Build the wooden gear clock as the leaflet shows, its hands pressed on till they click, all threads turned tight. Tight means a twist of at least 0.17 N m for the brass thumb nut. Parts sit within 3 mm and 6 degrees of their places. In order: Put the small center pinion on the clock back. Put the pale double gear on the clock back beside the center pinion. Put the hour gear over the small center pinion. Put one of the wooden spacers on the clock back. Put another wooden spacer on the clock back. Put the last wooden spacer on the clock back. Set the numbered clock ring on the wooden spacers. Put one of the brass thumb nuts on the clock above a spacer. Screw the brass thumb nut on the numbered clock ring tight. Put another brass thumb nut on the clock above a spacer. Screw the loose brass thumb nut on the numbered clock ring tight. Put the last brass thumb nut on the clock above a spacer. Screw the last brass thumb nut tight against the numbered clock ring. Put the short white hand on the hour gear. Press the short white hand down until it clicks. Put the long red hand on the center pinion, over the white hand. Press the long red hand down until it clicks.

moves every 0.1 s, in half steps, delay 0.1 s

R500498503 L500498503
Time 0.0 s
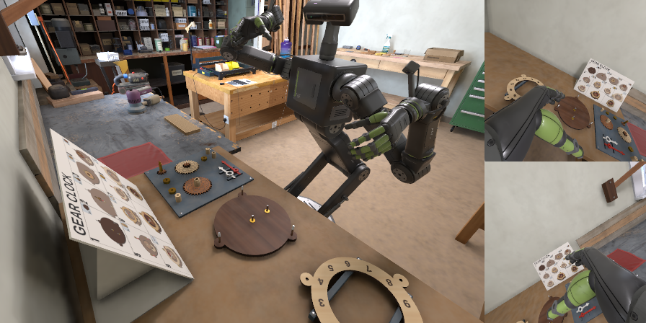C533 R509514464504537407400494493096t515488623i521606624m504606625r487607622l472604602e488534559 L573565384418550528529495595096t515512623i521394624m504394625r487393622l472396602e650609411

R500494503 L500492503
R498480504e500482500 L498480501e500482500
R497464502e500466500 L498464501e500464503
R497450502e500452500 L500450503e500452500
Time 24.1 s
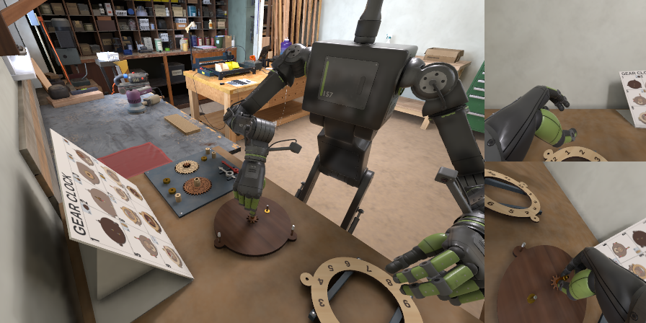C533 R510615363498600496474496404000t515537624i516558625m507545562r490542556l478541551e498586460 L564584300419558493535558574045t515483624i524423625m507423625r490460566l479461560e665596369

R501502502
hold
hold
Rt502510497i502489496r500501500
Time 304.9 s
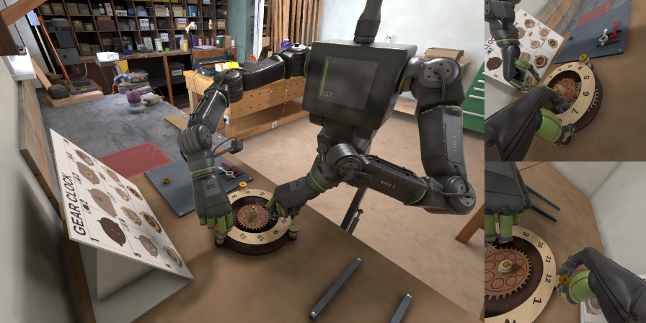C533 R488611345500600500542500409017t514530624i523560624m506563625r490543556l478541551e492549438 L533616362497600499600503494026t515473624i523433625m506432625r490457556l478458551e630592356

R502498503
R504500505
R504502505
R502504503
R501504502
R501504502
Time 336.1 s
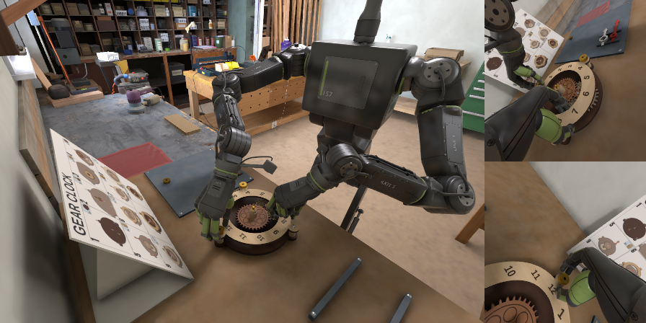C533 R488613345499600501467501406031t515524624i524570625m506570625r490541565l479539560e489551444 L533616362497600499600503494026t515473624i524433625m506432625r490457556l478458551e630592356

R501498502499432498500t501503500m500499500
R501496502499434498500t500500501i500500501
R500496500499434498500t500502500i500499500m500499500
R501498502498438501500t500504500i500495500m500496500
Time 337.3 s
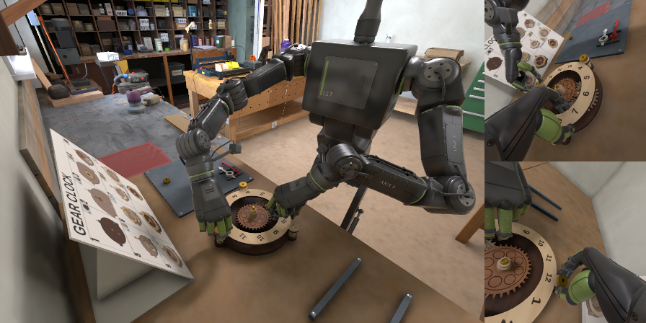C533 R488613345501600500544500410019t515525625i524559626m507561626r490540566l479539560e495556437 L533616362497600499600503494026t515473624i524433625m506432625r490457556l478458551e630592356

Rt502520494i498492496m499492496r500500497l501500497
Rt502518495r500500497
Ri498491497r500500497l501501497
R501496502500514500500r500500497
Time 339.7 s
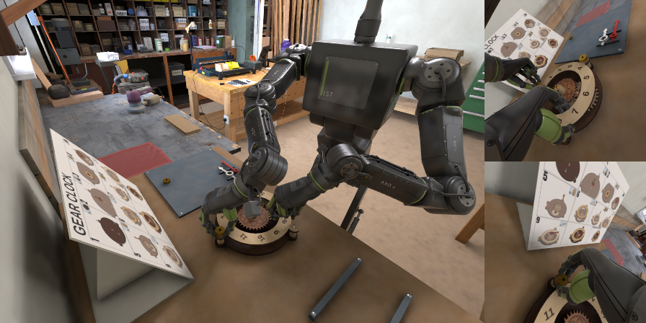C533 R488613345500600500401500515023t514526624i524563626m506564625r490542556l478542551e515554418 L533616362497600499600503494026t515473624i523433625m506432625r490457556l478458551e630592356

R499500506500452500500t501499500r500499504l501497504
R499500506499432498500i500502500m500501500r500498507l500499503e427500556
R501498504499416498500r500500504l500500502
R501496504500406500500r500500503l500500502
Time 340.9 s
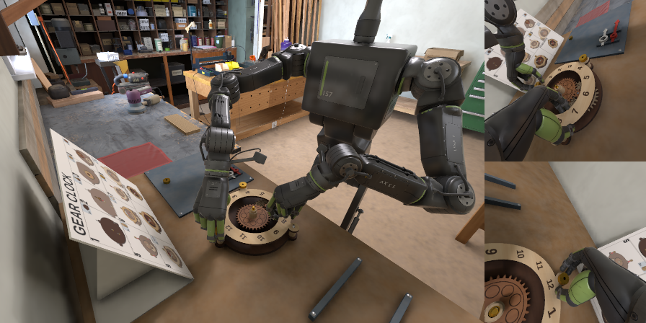C533 R488613345500600501498501400030t515524624i524570625m506570625r490540566l478539559e489554444 L533616362497600499600503494026t515473624i523433625m506432625r490457556l478458551e630592356

R501498502500436500500i500499500m501500500r500500501
R501496502500442500500t500502500i500496500m500496500r500500501
R504498502498460501500t500503500m500496500
R504498502498480501500t500504500i500496500m500496500
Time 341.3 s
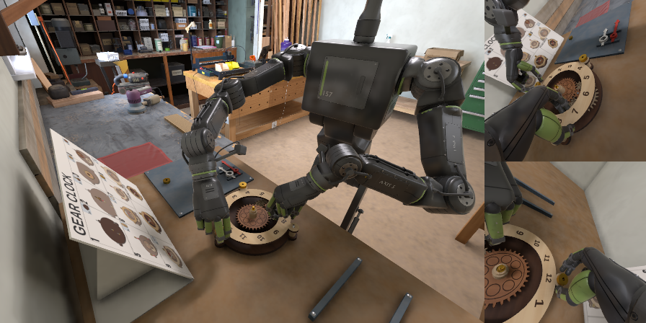C533 R488613345501600500541500409024t515527624i523566625m506566625r490540566l479539559e495556437 L533616362497600499600503494026t515473624i523433625m506432625r490457556l478458551e630592356

Rt500498500i500496500m500496500
R501496502500502500500t500498500i500496500m500496500
Ri500495500m500498500
R501498504i500495500m500501500
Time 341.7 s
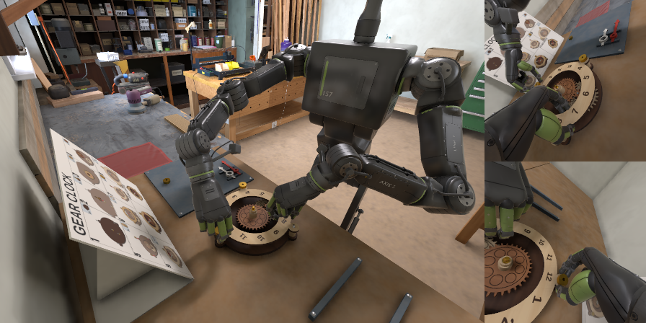C533 R488613345500600500544500410021t515526624i523562625m506562625r490540566l479539559e495556437 L533616362497600499600503494026t515473624i523433625m506432625r490457556l478458551e630592356

Rt500503500i500499500m500499500
Rt501509498i499497498m500496498r500500498l500500499
Rr500500497l501500497
Rt500508498i499496498r500500497
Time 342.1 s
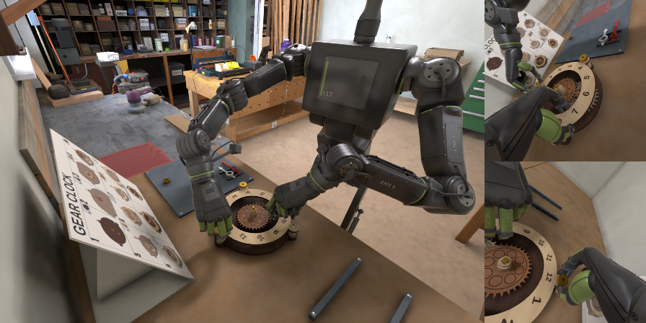C533 R488613345500600500544500410019t515527624i524561625m507562625r490540566l479539559e495556437 L533616362497600499600503494026t515473624i523433625m506432625r490457556l478458551e630592356

R501496502500506500500t500510498i499495499m499495499r500500497l501501497
R501496502500526500500r500500497
R500498503501546502500t501511497i499494498r500500497l500500498e476488528
R501498504500558500500m500495498r500500497l500500498 Lt502484496
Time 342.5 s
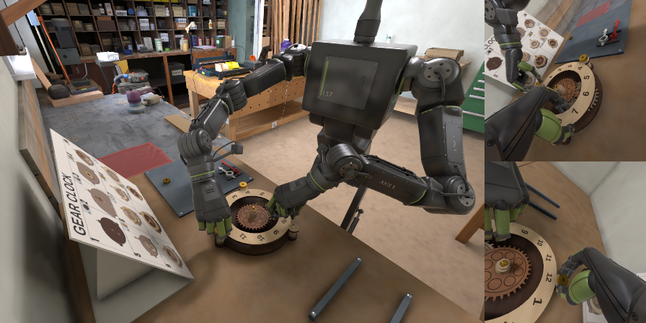C533 R488613345500600501532501405018t515528624i523560625m506561625r490540561l479540555e492555441 L533616362497600499600503494026t515473624i523433625m506432625r490457556l478458551e630592356

R501498504500564500500l500500498
R501498504500568500500m500494498r500501497l500501498
R502498503500570500500t501510498e497490500
R502498503500574500500l500501499
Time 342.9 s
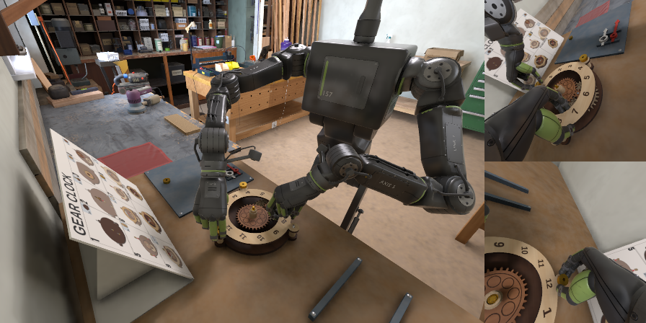C533 R488613345500600500486500401017t515529624i523561625m506561625r491541558l479540552e488551444 L533616362497600499600503494026t515473624i523433625m506432625r490457556l478458551e630592356

R502498503500580500500i499493498r499501499l500501499
R501498502500590500500t502513497m500493497
R503500500500598500500t503515496i499492498m500492497r499501499
R503498500500604500500t503516495m500491496r500501499
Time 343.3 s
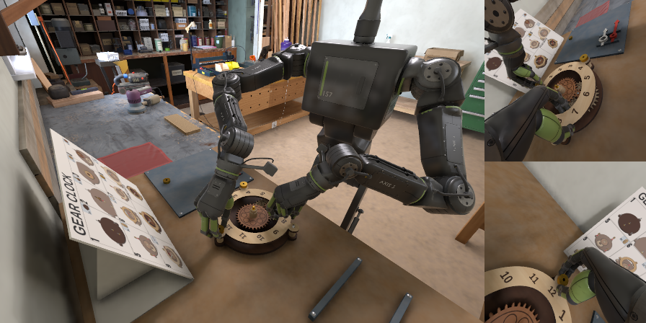C533 R488613345500600500432500427017t514528624i523560625m506561625r490542557l478541551e493552437 L533616362497600499600503494026t515474624i523433625m506432625r490457556l478458551e630592356

R503498500502600499500e570502423
R504498502502594499500r500501499
R504498502501582502500
R504500502503564500500t503515496m499492497
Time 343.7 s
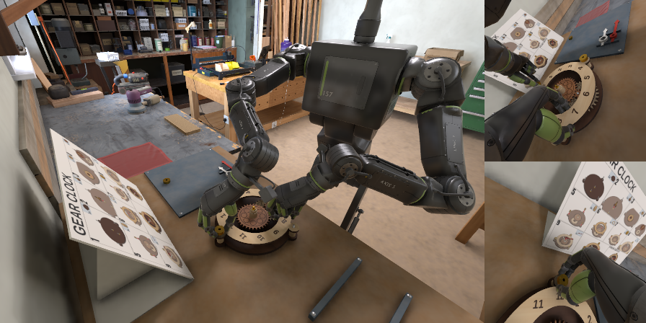C533 R488613345500600499401500489017t514529624i524560625m506561625r490543556l478542551e508553423 L533616362497600499600503494026t515474624i523433625m506432625r490457556l478458551e630592356

R505498504502544499500t502507499i499496499m500496499
R504498505500524497500t500499500i500501500m501500500
Rt500497500i500502500m500502500
R504498505500498500500t500496500i500504500m500504500
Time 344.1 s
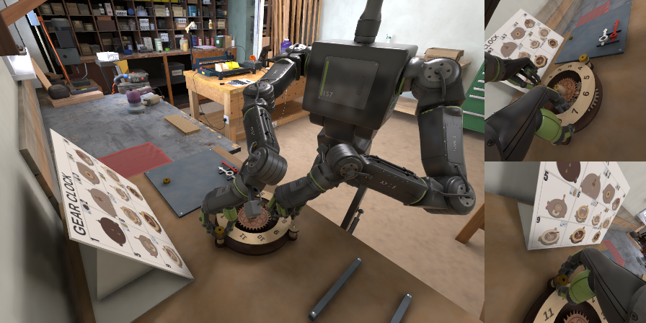C533 R488613345500600500401500516020t514527624i524561626m507562626r490543556l478542551e516553418 L533616362497600499600503494026t515474624i523433625m506432625r490457556l478458551e630592356

R504498505500482500500t500494500i500509500m500507500r500498502l500499502
R501498504500464500500t501498500i500509499m500507499r500499504l500499503
R499498506500444500500i500505499r500497505l501497504e436498545
R499498506500426500500i500501500m500501500r500499506l501499505
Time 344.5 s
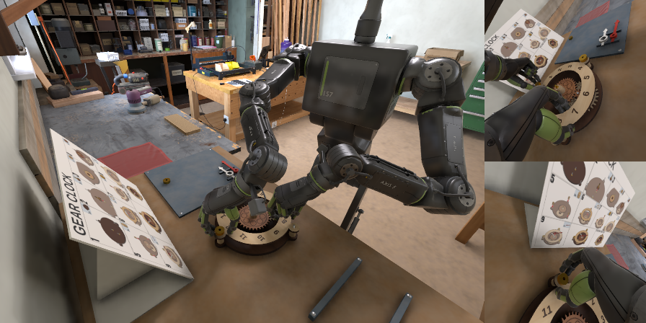C533 R488613345500600500400500497032t514523624i524570625m507570625r490541559l478540553e507553424 L533616362497600500600503494026t515473624i523433625m506432625r490457556l478458551e630592356

R500498503499412498500
R500498503499402498500r500501503l500500503e433496567
R501498504499398498500r500500502
R501496504499398498500r500500502l500500502
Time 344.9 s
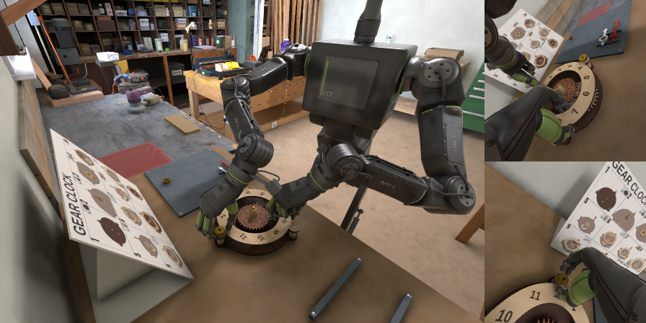C533 R488613345499600501423500436032t515524624i524570625m507570625r490540564l479539558e493552438 L533616362497600499600503494026t515474624i523433625m506432625r490457556l478458551e630592356

R501496502499406498500e471490539
R500496500499420498500
R499496498499428498500i500499500m500499500
R500498500499432498500t500502500
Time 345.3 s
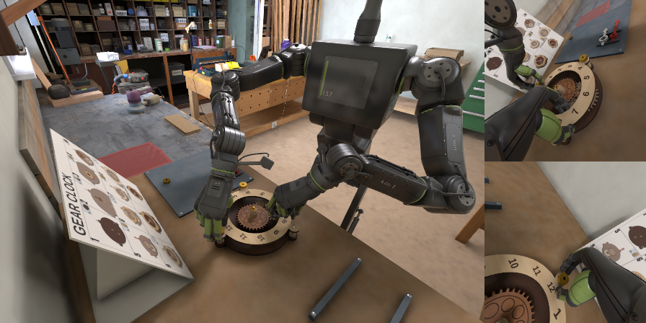C533 R488613345500600501478501403032t515524624i524570625m507570625r490540566l478539560e489551444 L533616362497600499600503494026t515474624i523433625m506432625r490457556l478458551e630591356

R500496503497432500500t501508499i499496500m499496499r500500498l501500498
R501496502498434501500t500502500i500499500m500499500r500499500l501500500
R501496502498440501500t500502500i500496500m500496500r500500501
R503498500500446500500t500497500i500496500m500496500r500500501l500500501
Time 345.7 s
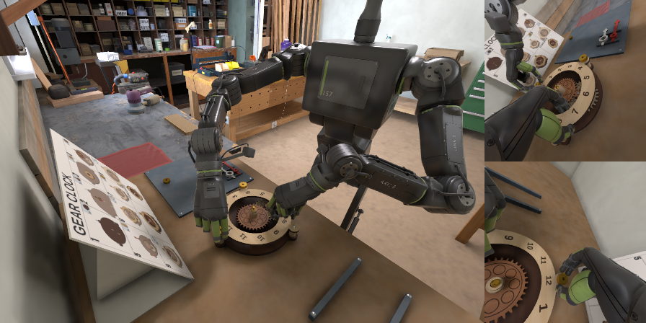C533 R488613345500600500525501403025t515527624i524568625m506568625r490540565l479539559e492555440 L533616362497600499600503494026t515474624i523433625m506432625r490457556l478458551e630592356

R501498502500466500500t500498500i500495500m500495500
R502498503500484500500i500495500m500496500
R501498504498496501500i500495500m500496500
R501498504498502501500t500499500i500497500m500498500
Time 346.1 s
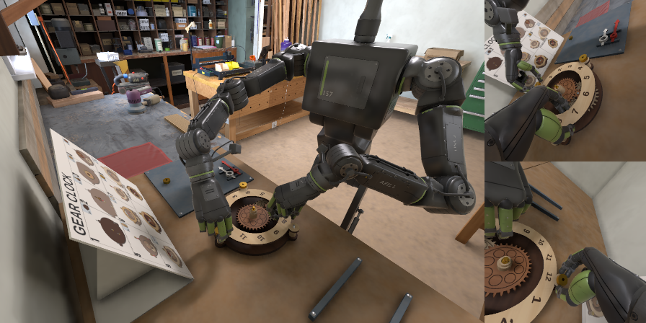C533 R488613345500600501545500411022t515525624i524562626m506562625r490540566l479539560e495556437 L533616362497600499600503494026t515474624i523433625m506432625r490457556l478458551e630592356

R501498504500504500500t500505499i499498499m500498499r500500499l500500499
Rt501512498i499495498m500496498r500500497l500500497
Rt501516496i499493497m500493497l501500497
Rr500500497
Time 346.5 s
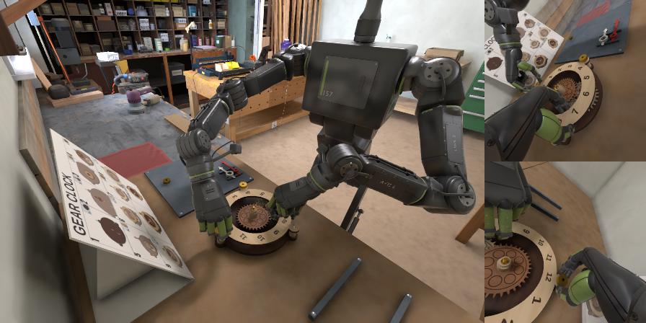C533 R488613345500600500544500410018t515528624i524561625m506561625r490540564l479539558e495556437 L533616362497600499600503494026t515474624i523433625m506432625r490457556l478458551e630592356

R501496504500504500500t501515496i499491497m499491497r500500497l501501498
R501498504500520500500r500500497l500500498e486492515
R501498504501542502500r500500497l500500498
R501498504501556502500r500500497l500500498
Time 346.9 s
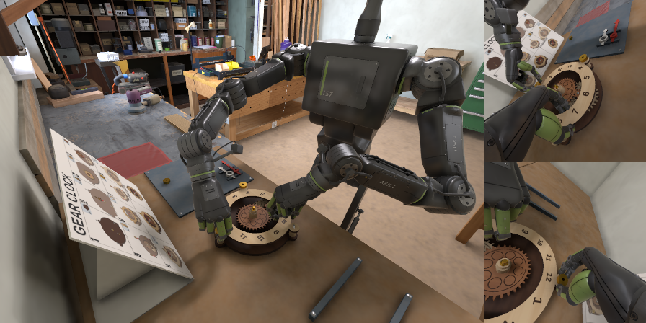C533 R488613345500600500534500406016t515529624i524560625m506561625r490540561l479540555e492554440 L533616362497600499600503494026t515474624i523433625m506432625r490457556l478458551e630592356

R501498504500564500500
R501498504499568498500t503515496r500501498l500501498e488492514
R502498503500572500500e499510506
R502498503500574500500
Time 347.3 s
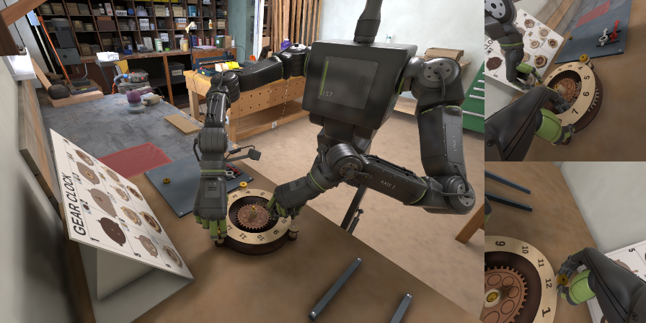C533 R488613345500600500488500401016t514529624i524560625m506561625r490540558l479540553e488552444 L533616362497600499600503494026t515474624i523433625m506432625r490457556l478458551e630592356

R504498502500582500500r499501499l500501499
R503498500500594500500
R503500500500602500500
R503498500500604500500r500501499e558502430
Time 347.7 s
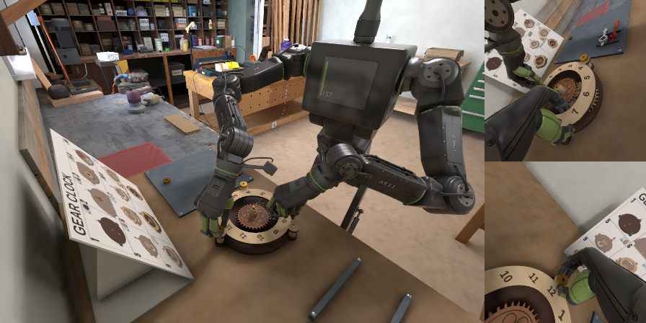C533 R488613345500600500432500427016t515529624i524560625m506560625r490541557l478541552e494554438 L533616362497600499600503494026t515474624i523433625m506432625r490457556l478458551e630592356

R503498500500600500500
R503498500503594500500
R504498502503580500500
R504498502502566499500i498493498m500493497r500501500
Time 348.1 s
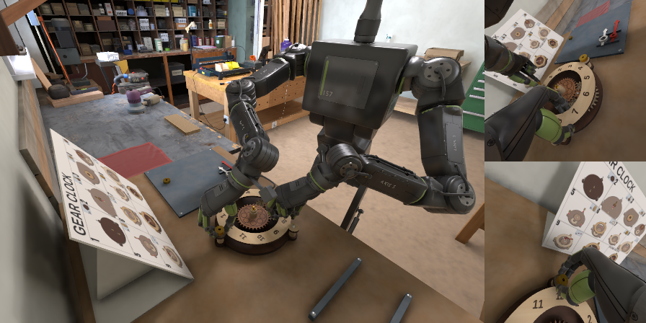C533 R488613345500600500401500489016t515528624i524559625m506560625r490542556l478542551e508554423 L533616362497600499600503494026t515474624i523433625m506432625r490457556l478458551e630592356

R505498504500544500500t501507498i499497499m500496498
R505498504500524500500t500499500i501500500m500501500r500499500
Rt500497500i500502500m500502500r500499500
R504498505502498499500t500496500i500504500m500504500
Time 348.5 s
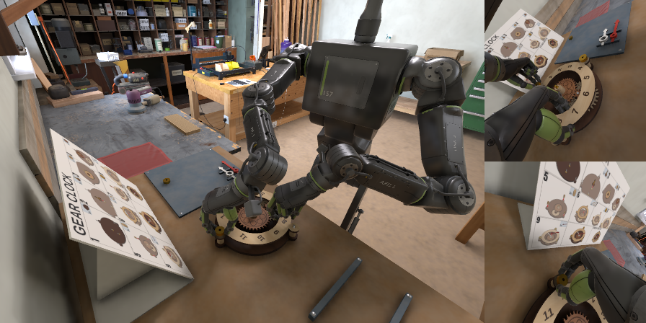C533 R488613345499600500401499516019t514527624i525561625m506562625r490542556l478542551e516554418 L533616362497600499600503494026t515474624i523433625m506433625r490457556l478458551e630592356

R501498504502482499500t501494500i500508500m500508500r500499502l500499501
R499498506500464500500t501498501i499509500m500508500r500499504l501497503
R499498506499442498500i499505500m500504500l501498505e430498550
R501498504499426498500t500501500r500500506
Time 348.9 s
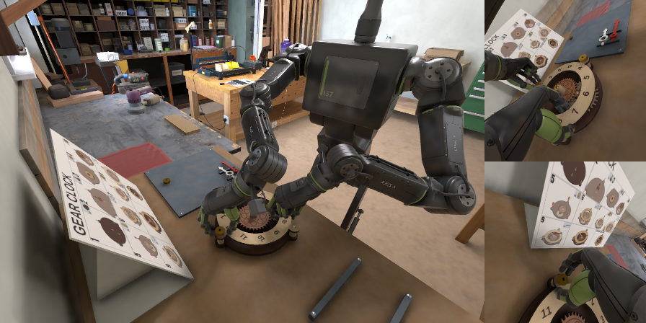C533 R488613345499600500400499503032t515522624i524569625m506569625r490541558l478540553e511554421 L533616362497600500600503494026t515474624i523433625m506433625r490457556l478458551e630592356

R499498506500412500500i500499500l500500502
R501498504500402500500r500500504l500500502
R500498503499398498500e443494564
R501496502499398498500r500500502l500500502
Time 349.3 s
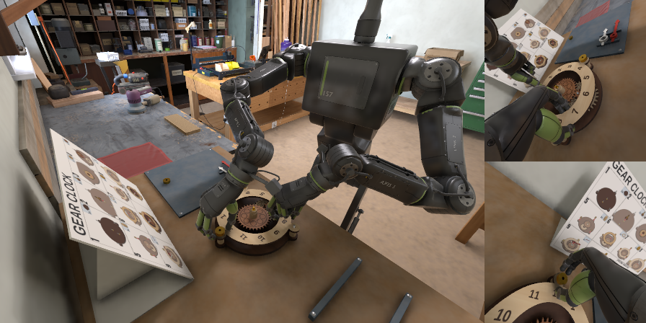C533 R488614345499600501423500436031t515523624i524570625m506570625r490540565l478539557e493553438 L533616362497600499600503494026t515474624i523433625m506433625r490457556l478458551e630592356

R500494503499406498500e469486538
R500496500499418498500l500500502
R499496498497426500500t500502500i500498500m500498500
R500496500499430498500t500503500i500499500l501500500
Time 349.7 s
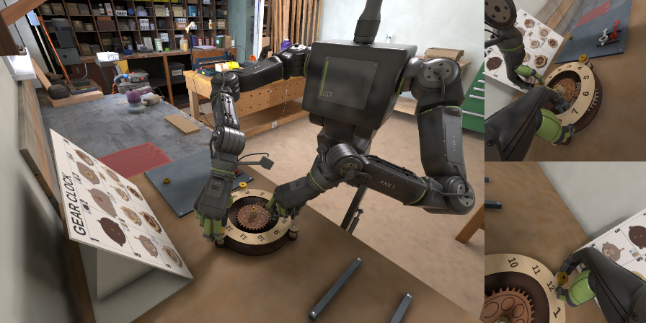C533 R488613345499600501478501402031t515523624i524569625m506570625r490540566l478539560e489552444 L533616362497600499600503494026t515474624i523433625m506433625r490457556l478458551e630592356

R500496503499432498500t500501500l501500500
R501496502497434500500t500502500i500499500m500498500
R501498502498438501500t500504500i500495500m500495500
R503498500500448500500m500495500
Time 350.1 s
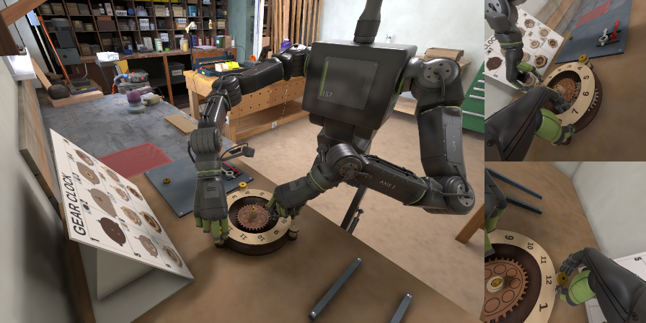C533 R488613345500600500527500404026t515526624i524568625m506567625r490540566l479539560e492556440 L533616362497600499600503494026t515474624i523433625m506433625r490457556l478458551e630592356

R504496502500468500500t500504500i500495500m500495500
R502498503498486501500t500504500i500495500m500495500
R501498504498498501500t500499500i500497500m500499500
R501498504500502500500t500506498i499497499m500497498r500500499l500500499
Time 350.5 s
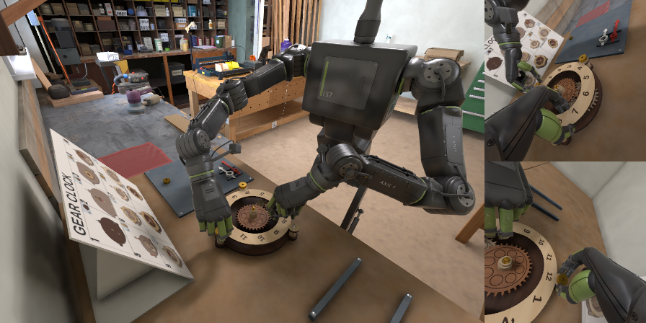C533 R488613345500600500545500411019t515529625i524563626m506563626r490540566l479539560e495556437 L533616362497600499600503494026t515474624i523433625m506433625r490457556l478458551e630592356

Rt501513496i499495498m500494497r500500497l500500498
R502498503500502500500t501515496i499494498m500493497l501500497
Rt501511497i499495498m500495498r500500497
Rr500500497l501500497
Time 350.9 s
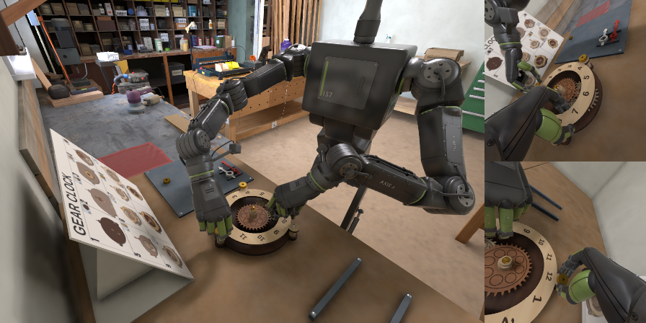C533 R488613345500600500544500410017t515530624i524562625m506562625r490540564l479539557e494556437 L533616362497600499600503494026t515474624i523433625m506433625r490457556l478458551e630592356

R501498502500504500500r500500497
R500498503501524502500r500500497l500500498
R501498504501544502500r500500497l500500498e476486528
R501498504500556500500
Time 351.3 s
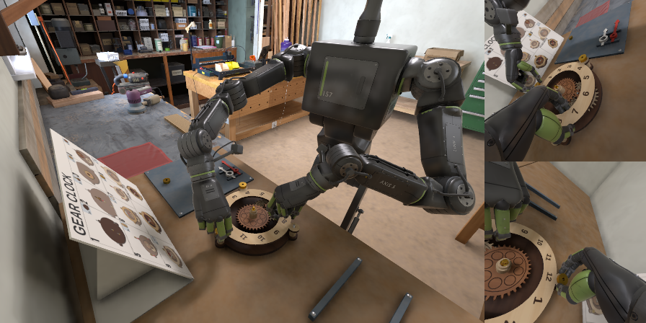C533 R488613345500600501533501406017t515530624i524562625m506562625r491540560l479539554e492555441 L533616362497600499600503494026t515474624i523433625m506433625r490457556l478458551e630592356

R501498504500564500500r500501497l500501498
R502498503500570500500m500494498e491498514
R502498503500572500500
R501498502499574498500t501512496i499494498m500493497r499501499l500501499e507510492
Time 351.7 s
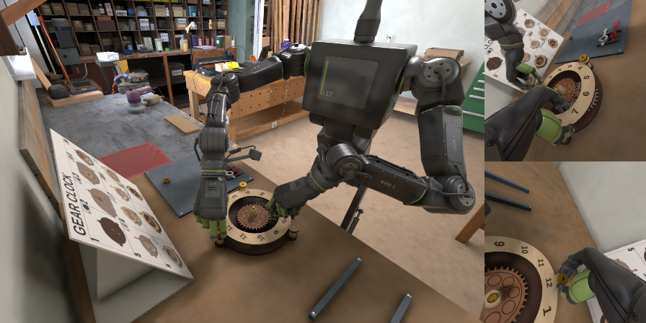C533 R488613345499600501493500400017t515530624i524562625m506563625r491541557l479540552e489553444 L533616362497600499600503494026t515474624i523433625m506433625r490457556l478458551e630592356

R501498502500582500500t502514496i499493498m500492497
R501498502500596500500t502512496i499494498m500493497r499501499l500501499
R501498502500602500500t502514496i499493498m500492497r500502499
R501498502500604500500t502515496l500501500e558502430
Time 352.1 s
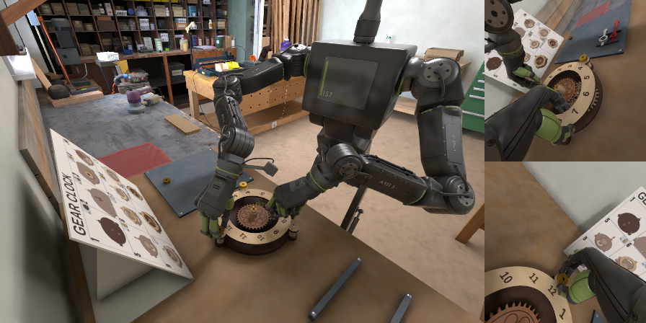C533 R488613345500600500430500428017t515530624i524562625m506562625r490542556l478541551e494555438 L533616362497600499600503494026t515474624i523433625m506432625r490457556l478458551e630592356

R501498502501600502500
R501498502503592500500
R501498502502578499500t503516495
R501498502500564500500t503515496i499495499m499493497
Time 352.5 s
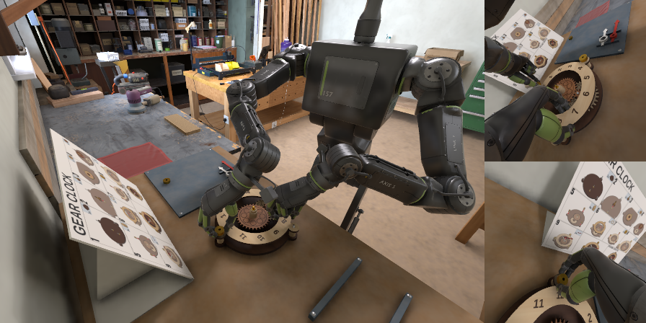C533 R488613345500600500401500490017t514530624i524561625m506562625r490543556l478542551e509555423 L533616362497600499600503494026t515474624i523433625m506432625r490457556l478458551e630592356

R502498503500544500500t501507499i499498500m500497499
R502498503502522499500t500499500i500501500m500501500
Rt500497500i500502500m500502500
R501498504500496500500t500495500i500504500m500504500
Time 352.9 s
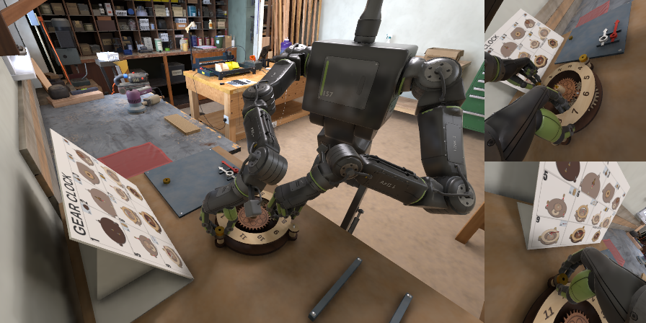C533 R488613345500600500401500516019t514529624i524563625m506563625r490543556l478542551e516554418 L533616362497600499600503494026t515474624i523433625m506432625r490457556l478458551e630592356

R501498504500480500500t501495500i500506500m500506500r500499502l500499501
R499500506500462500500r500498506l501498505
R499498506500442500500r500499504l500499503e434502549
R500498503499424498500r500497504l501499505
